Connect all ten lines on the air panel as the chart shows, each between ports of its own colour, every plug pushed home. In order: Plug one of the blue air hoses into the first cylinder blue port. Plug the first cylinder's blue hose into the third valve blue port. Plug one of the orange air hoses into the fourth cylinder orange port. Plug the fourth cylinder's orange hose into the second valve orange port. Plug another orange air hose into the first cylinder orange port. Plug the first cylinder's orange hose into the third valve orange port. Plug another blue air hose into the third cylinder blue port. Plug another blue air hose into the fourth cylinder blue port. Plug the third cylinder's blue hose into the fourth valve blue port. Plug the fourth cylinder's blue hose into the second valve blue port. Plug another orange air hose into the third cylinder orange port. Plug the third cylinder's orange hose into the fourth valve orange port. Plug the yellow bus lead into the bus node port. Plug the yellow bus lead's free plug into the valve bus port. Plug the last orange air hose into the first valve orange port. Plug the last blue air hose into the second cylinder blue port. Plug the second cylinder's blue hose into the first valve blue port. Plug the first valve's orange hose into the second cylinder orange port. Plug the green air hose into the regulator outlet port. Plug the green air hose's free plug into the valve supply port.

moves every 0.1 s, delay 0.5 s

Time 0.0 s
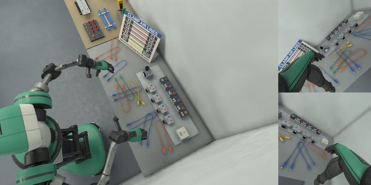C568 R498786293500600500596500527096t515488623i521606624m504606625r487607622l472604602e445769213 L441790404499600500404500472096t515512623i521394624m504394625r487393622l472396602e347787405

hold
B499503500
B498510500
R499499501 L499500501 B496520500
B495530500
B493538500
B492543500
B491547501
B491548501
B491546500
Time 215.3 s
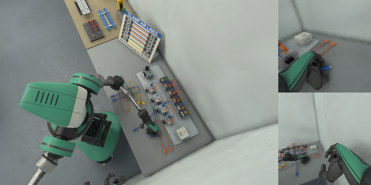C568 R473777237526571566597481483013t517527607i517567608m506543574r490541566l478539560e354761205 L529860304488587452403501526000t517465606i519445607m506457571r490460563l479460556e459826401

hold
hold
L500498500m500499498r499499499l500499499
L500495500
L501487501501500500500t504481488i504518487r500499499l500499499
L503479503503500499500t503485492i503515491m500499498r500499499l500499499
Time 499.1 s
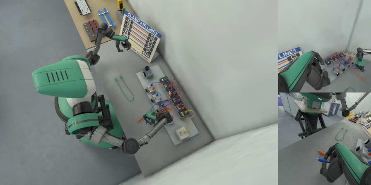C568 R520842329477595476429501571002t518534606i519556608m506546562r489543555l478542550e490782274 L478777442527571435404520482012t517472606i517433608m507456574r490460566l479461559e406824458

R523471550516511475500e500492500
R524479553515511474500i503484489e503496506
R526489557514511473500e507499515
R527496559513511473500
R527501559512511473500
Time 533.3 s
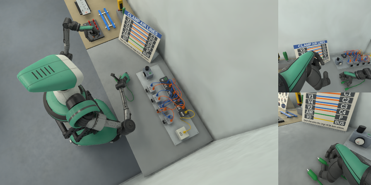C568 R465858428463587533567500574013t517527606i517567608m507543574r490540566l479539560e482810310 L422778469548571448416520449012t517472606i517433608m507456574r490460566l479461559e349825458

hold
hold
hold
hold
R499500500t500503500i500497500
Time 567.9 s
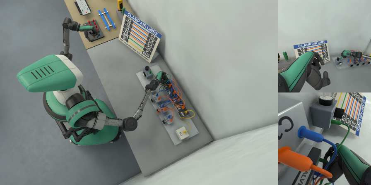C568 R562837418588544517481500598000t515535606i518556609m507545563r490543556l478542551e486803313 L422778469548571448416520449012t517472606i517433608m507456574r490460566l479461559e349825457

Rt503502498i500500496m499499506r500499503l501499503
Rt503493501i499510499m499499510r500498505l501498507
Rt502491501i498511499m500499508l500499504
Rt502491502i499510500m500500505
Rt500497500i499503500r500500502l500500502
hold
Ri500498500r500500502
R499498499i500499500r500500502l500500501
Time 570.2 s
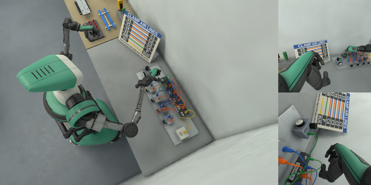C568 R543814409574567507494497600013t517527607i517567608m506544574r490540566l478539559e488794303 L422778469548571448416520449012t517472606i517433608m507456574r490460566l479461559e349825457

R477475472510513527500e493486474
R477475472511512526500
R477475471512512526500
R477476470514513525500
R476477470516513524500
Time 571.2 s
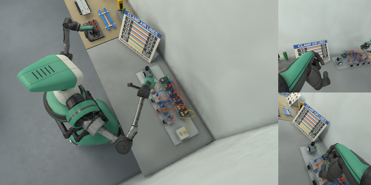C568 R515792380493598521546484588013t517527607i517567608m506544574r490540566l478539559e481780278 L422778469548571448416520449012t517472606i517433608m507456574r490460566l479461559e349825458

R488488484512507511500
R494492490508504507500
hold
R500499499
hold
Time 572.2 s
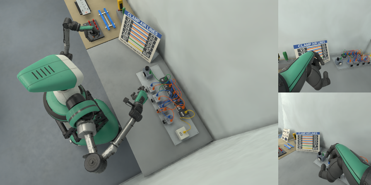C568 R499778364466571561573479565013t517527607i517567608m506544574r490540566l478539559e447755252 L422778469548571448416520449012t517472606i517433608m507456574r490460566l479461559e349825458

hold
hold
hold
hold
hold
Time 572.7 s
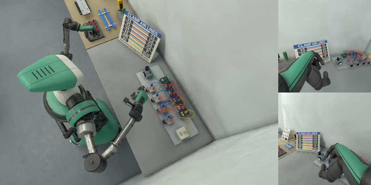C568 R499778364466571561573479565013t517527607i517567608m506544574r490540566l478539559e447755252 L422778469548571448416520449012t517472606i517433608m507456574r490460566l479461559e349825458

hold
hold
hold
hold
hold
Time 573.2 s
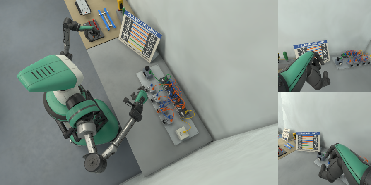C568 R499778364466571561573479565013t517527607i517567608m506544574r490540566l478539559e447755252 L422778469548571448416520449012t517472606i517433608m507456574r490460566l479461559e349825458

done
